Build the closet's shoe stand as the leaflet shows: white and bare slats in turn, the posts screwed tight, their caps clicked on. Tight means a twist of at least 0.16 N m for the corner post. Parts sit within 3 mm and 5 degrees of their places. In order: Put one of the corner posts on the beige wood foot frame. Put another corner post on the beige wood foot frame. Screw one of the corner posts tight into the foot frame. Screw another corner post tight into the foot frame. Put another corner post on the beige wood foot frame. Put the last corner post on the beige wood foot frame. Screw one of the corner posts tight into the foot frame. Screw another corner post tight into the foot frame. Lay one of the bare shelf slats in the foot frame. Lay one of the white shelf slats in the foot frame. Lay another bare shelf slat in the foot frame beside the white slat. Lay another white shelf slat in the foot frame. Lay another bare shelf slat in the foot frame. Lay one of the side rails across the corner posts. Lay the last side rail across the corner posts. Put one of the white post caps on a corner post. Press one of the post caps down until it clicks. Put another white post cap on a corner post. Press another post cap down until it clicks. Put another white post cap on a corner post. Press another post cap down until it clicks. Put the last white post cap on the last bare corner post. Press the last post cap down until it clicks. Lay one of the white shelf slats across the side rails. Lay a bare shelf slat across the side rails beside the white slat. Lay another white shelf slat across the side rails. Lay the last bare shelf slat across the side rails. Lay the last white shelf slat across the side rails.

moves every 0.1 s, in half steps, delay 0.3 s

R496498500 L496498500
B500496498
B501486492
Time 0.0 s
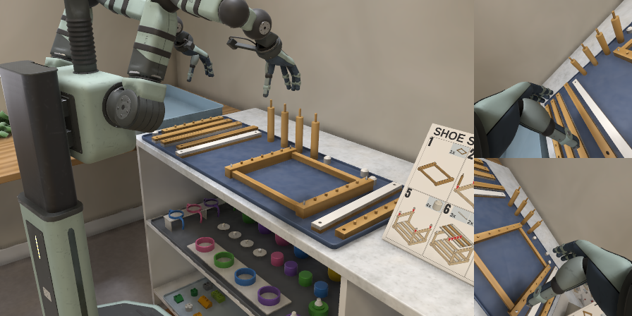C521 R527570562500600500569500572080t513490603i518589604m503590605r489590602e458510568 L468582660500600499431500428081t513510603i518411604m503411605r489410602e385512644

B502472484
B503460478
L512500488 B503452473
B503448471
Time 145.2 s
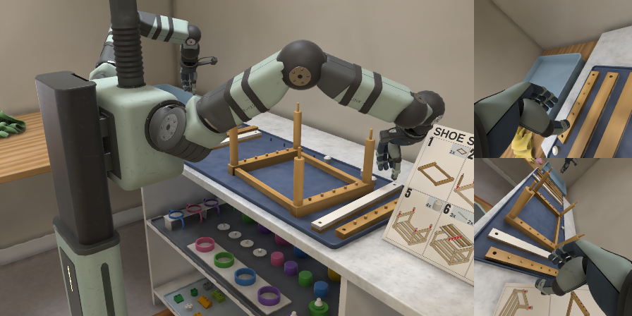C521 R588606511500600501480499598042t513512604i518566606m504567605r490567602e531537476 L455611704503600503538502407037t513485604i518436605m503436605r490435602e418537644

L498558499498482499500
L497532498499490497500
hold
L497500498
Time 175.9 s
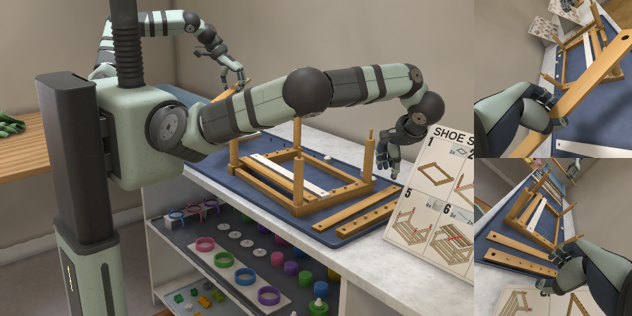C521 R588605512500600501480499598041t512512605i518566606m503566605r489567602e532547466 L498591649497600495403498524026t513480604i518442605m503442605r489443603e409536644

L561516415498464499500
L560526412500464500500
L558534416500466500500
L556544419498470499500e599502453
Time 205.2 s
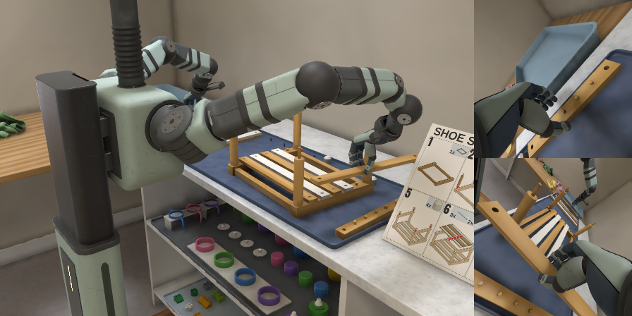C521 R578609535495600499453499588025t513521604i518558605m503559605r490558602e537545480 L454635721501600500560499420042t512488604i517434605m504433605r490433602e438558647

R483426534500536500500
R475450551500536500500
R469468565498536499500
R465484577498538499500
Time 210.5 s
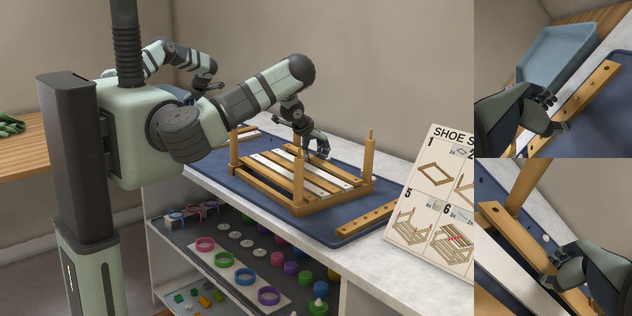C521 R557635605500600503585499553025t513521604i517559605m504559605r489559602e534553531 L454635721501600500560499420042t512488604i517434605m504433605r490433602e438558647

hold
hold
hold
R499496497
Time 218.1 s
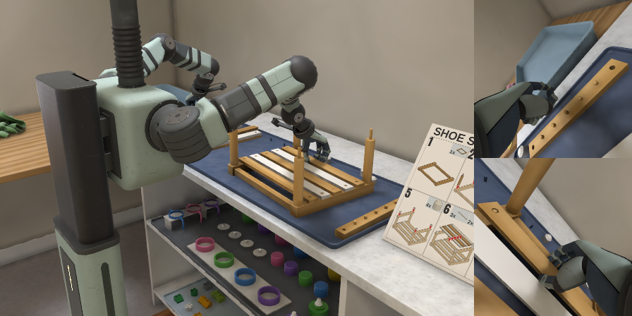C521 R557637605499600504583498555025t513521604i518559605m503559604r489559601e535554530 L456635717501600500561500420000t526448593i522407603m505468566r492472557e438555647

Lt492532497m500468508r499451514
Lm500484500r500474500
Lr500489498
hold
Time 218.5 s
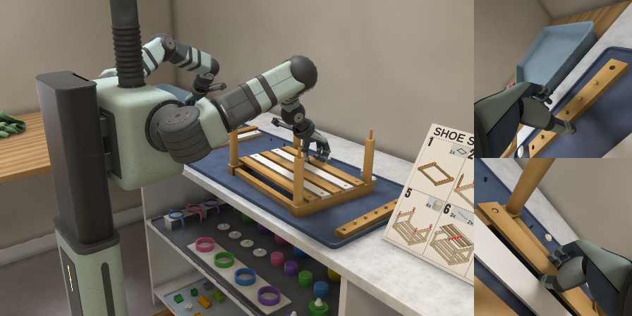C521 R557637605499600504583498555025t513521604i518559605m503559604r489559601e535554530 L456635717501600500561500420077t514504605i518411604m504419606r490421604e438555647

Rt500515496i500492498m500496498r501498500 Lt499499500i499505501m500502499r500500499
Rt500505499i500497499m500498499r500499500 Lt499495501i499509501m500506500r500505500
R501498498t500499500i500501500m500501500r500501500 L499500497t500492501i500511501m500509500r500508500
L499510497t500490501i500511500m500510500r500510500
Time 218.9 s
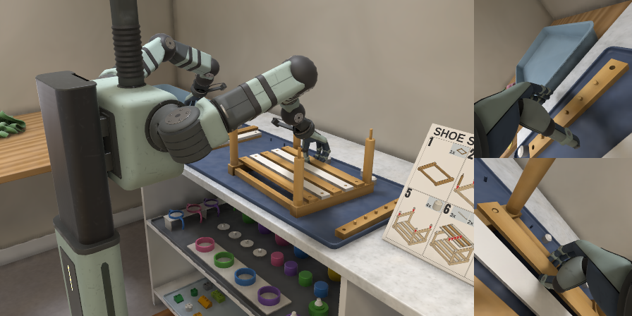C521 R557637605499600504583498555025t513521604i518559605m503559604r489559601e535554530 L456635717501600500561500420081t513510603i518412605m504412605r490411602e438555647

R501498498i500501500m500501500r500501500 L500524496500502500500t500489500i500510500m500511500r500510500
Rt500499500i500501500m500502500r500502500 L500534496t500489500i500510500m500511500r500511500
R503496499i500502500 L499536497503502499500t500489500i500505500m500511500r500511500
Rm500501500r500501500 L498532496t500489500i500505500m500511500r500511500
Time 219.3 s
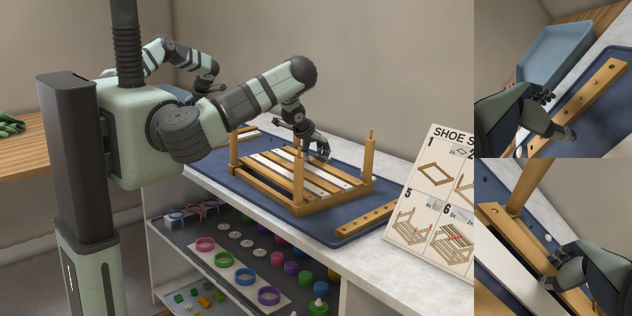C521 R557637605499600504583498555028t513519604i518560605m503560604r489560601e535554530 L456638717501600500560500420061t513499605i518427605m504424605r490422602e438557647

R502494497m500499500r500499500 L499522495t500489500i500507500m500511500r500511500
R505478484501496498500 L500512496t500490500i500510500m500511500r500511500
R507460472501490498500t500502499 Lt500490500i500511500m500498500r500511500
R512438456500486500500t500500499 L500496496t500498500i500503500m500500499r500505500
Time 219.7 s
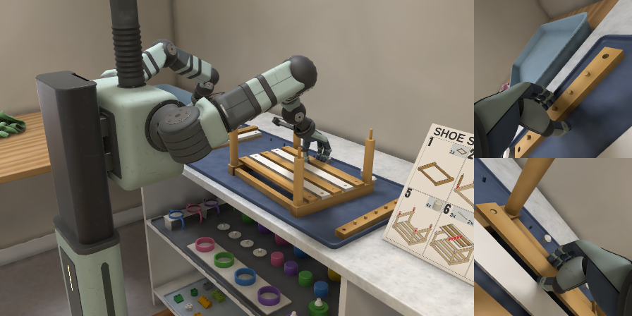C521 R558637605500600504583498555032t513517605i518562605m503561604r489561601e535554530 L456645717501600501559501420037t513485605i517435605m504437605r490436602e439561648

R515422446499482502500t500499500r500501500 Lt501494498i500501499m500502499r500502499
R517416438499478502500m500501501r500501501 Lt501486496i500505498m500506499r500504499
R519416430500474500500e504472401 L498498496500500500500t502481494i500508497m500506498
R522424422500472500500i499499500e503484395 Lt501483495m500505499
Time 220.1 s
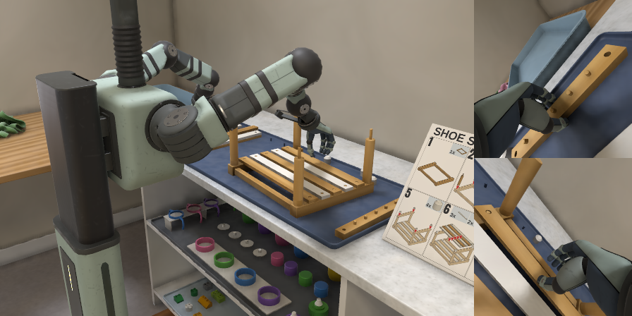C521 R561624597500600504577498564031t513518604i518562605m503560604r489560601e537545517 L456646717501600501559501419029t512482605i518441605m504440605r490442603e439561648

R523434416500470500500t500498500i499502500m500502500r500503500e500494396 L499496497t501482495i500511498m500507499r500504499
R525446408500468500500t500495500i500505500m500505500r500506500 Lt500482495
R527456405500466500500
R529468401498464499500i500503500 Lm500506498r501504499
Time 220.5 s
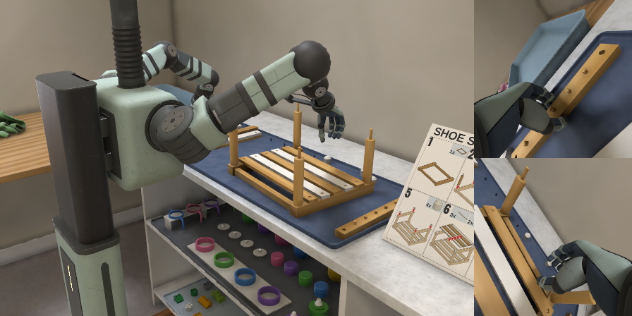C521 R566606579500600504560497580034t513516604i517563605m503562605r489563602e537541494 L456646717501600501559500419025t514480604i518442605m503442605r489443603e439561648

R531478398498462499500 L497494498
R532488396498462499500 L497476498
R529496397498462499500 L498456499
R529500397498462499500 L498450499
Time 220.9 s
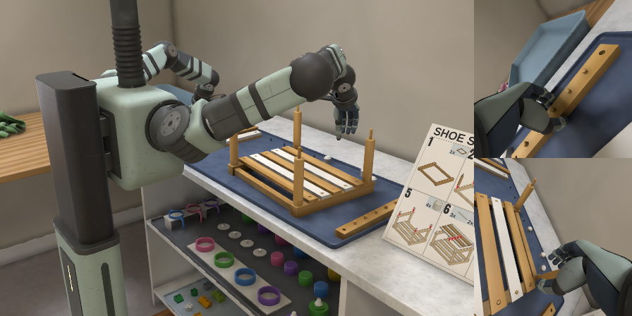C521 R573600559500600503539497592041t513512604i518567605m503566605r489567602e534544473 L456645717501600501559500419025t514480604i518442605m503443605r490444602e439561648

R531500398498462499500 L498458499
R530500400498462499500 L497476498
R530504400498464499500 Lt499481495i499510497
R528510403498464499500 L498498499
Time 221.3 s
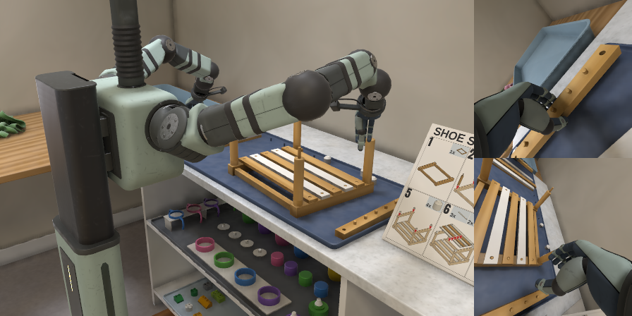C521 R580600537500600502511498599042t513512604i518567605m503566605r489567602e531549463 L456636717501600501559500419025t514480604i518442605m503443605r490444602e438556647

R525516413498468499500
R517522438499478497500
R508524466499486497500
R500516484
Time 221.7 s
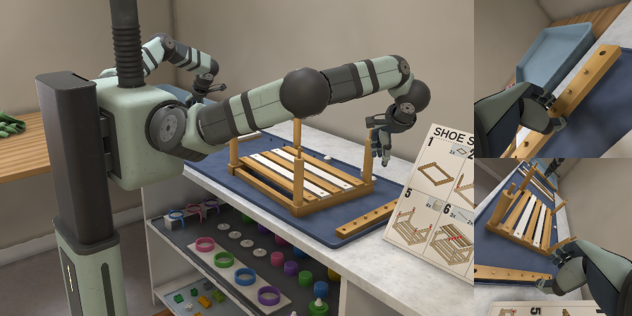C521 R587602516500600501485499599042t513512604i518567605m503566605r489567602e531546465 L456635717501600501559501419025t513480605i517442605m503443605r490444602e438555647

R498504496
Lt498481494
hold
hold
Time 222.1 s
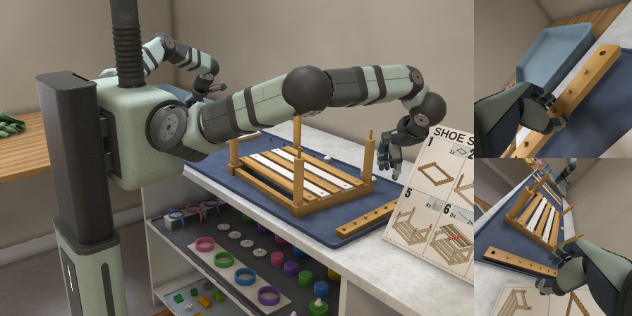C521 R588606511501600501479499598042t513512604i518567605m503566605r489567602e532547466 L456635717501600501559501419025t513480605i517442605m503443605r490444602e438555647

hold
R496500500
R495500501
hold
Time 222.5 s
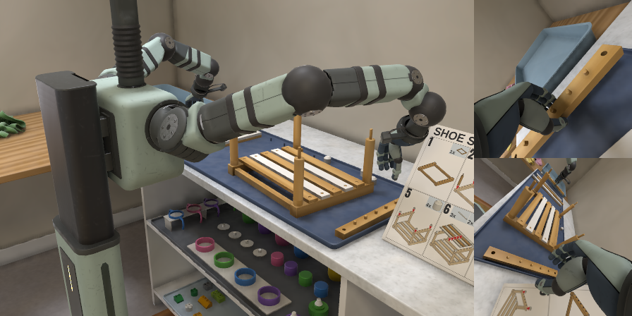C521 R588606511501600501479499598042t513512604i518567605m503566605r489567602e532547466 L456635717501600501559500419025t512480604i517443605m503443605r490444603e438555647

hold
hold
L502480492500508500500
L508456482500516500500
L514432471500524500500
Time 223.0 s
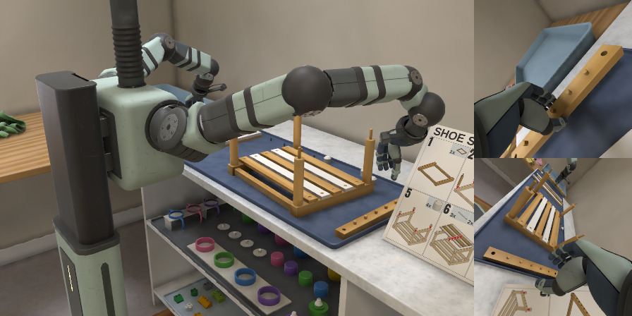C521 R588606512501600501479499598042t513512604i518567605m503566605r489567602e532547466 L456635717501600501559500419025t512480604i517443605m503443605r490444603e438555647

L518416464500532500500
L522408462500536500500
L522408462500536500500
L523412460500538500500
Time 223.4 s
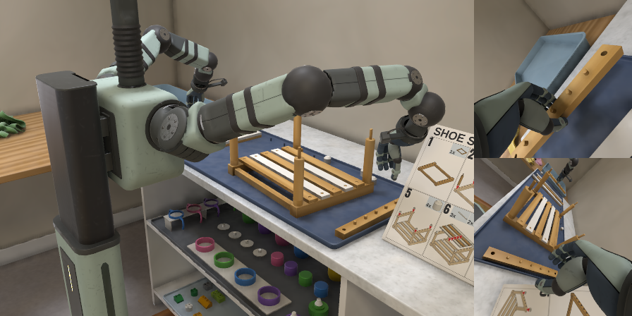C521 R588606512501600501479499598042t513512604i518567605m503566605r489567602e532547466 L459625713501600501547500412025t512480604i517443605m503443605r490444603e431542643

L522418462500538500500
L522428462500538500500e460464477
L521436464498536499500
L521444464498536499500
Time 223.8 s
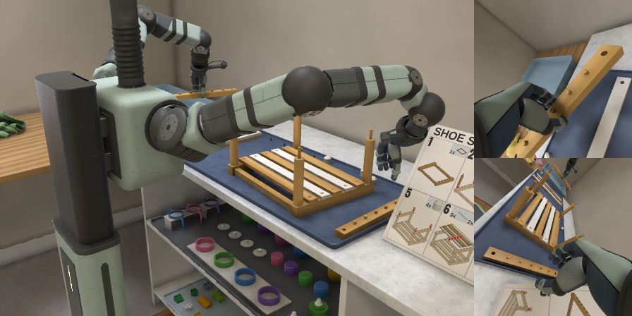C521 R588606512501600501479499598042t513512604i518567605m503566605r489567602e532547466 L465606704501600501520501402025t512480604i517443605m503443605r490443603e422529637

L521452464500538500500
L521458464500538500500
L520462465500536500500t500481495i500509498m501507498
L522466466500536500500
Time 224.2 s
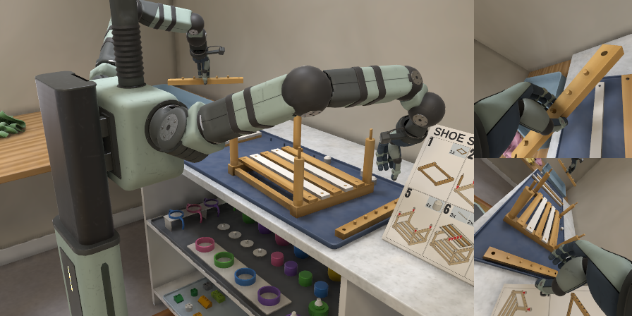C521 R588606512501600501479499598042t513512604i518567605m503566605r489567602e532547466 L471591695502600500488500401025t512480604i517443605m503443605r490443603e413523632

L522470466498538499500
L519476467498536499500
L519478467500536500500
L519480467500538500500
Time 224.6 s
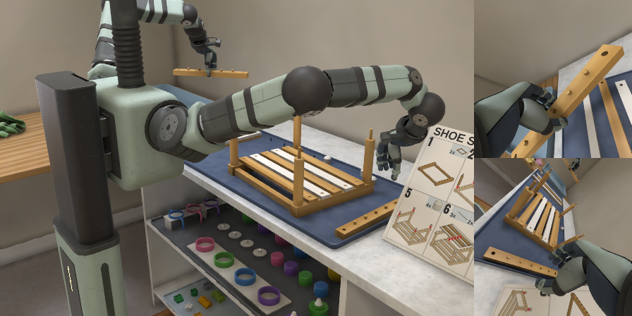C521 R588606512501600501479499598042t513512604i518567605m503566605r489567602e532547466 L476585689502600500464500407025t512481604i517443605m504443605r490443603e408520629

L520482465499538497500
L519486467499536497500
L519488467500536500500
L519492467500538500500
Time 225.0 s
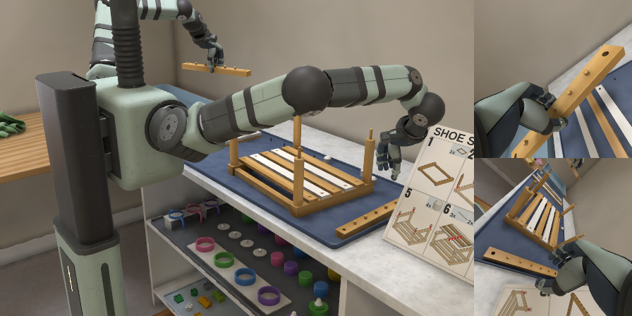C521 R588606512501600501479499598042t513512604i518567605m503566605r489567602e532547466 L481580682502600499439500421025t512481604i517443605m504443605r490444603e403520629

L519492467500538500500
L519494467500536500500
L519496467500536500500
L519498467498536499500
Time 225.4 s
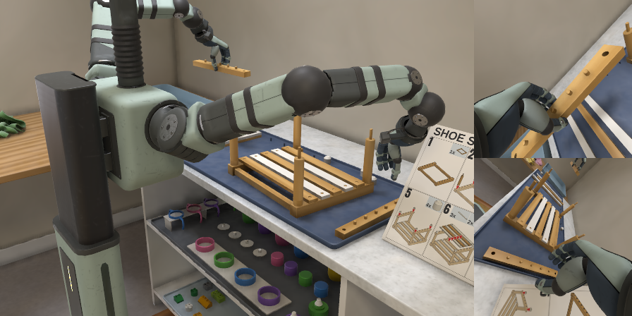C521 R588606512501600501479499598042t513512604i518567605m503566605r489567602e532547466 L486578673502600498417501444025t512481604i517443605m504443605r490444603e402521629

L521500468498536499500
L521500468500538500500
L519500467500538500500
L520502465500538500500
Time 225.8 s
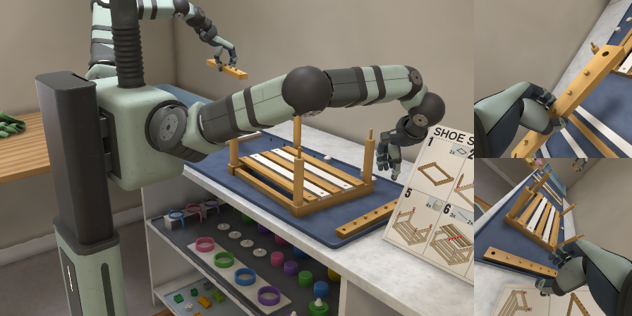C521 R588606512501600501479499598042t513512604i518567605m503566605r489567602e532547466 L491578667502600498406501465025t512481604i517443605m504443605r490444603e402522631

L521502464501536498500
L522504462498536499500
L522506462498538499500
L524506463500538500500
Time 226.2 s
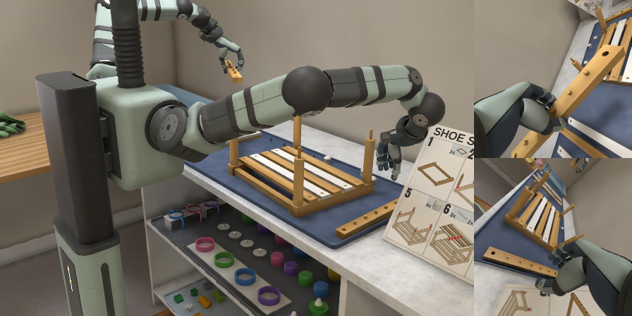C521 R588606512501600501479499598042t513512604i518567605m503566605r489567602e532547466 L496578660501600498400501494025t512481604i517443605m504443605r490444603e406523632

L524508463500536500500
L524510458500536500500
L524510458498538499500
L525512457498538499500
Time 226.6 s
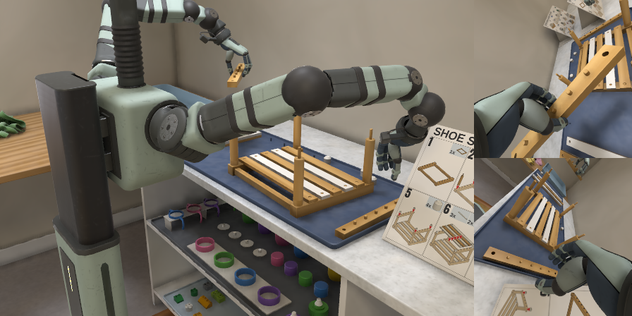C521 R588606512501600501479499598042t513512604i518567605m503566605r489567602e532547466 L501580652500600497402501522025t512481604i517443605m504443605r490444603e412524633

L527514458501536498500t501481495i500508498m500507497r500504498
L529518454501536498500
L530520452498538499500
L531524451498538499500
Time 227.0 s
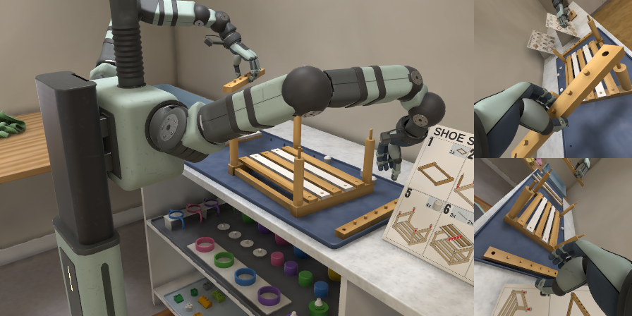C521 R588606512501600501479499598042t513512604i518567605m503566605r489567602e532547466 L508583642500600497413501548025t512481604i517443605m504443605r490444603e420526634

L532528449500536500500r500502499
L533530447500534500500
L530530448500532500500
L523526460498524499500
